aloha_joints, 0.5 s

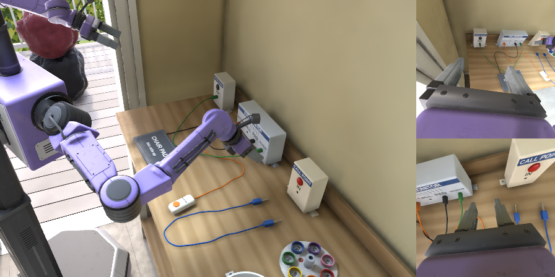R joints 133 110 56 109 36 76 12, 482 -606 129, 59 -31 -74, -46 -89 0, 40. L joints 154 51 59 134 78 40 43, 447 30 341, 64 -58 -50, -67 -74 0, 94. Torso joints 724. Camera -265 -1040 852, 60 51 -62, 66 -75 2
[2.688, 0.891, 1.032, 2.330, 1.362, 0.694, 0.744, 1.00, 2.321, 1.912, 0.973, 1.902, 0.635, 1.329, 0.208, 0.42, 0.724]

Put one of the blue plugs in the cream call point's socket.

[2.689, 0.890, 1.032, 2.331, 1.360, 0.695, 0.747, 1.00, 2.271, 2.178, 1.146, 1.797, 0.715, 1.295, -0.137, 0.42, 0.724]
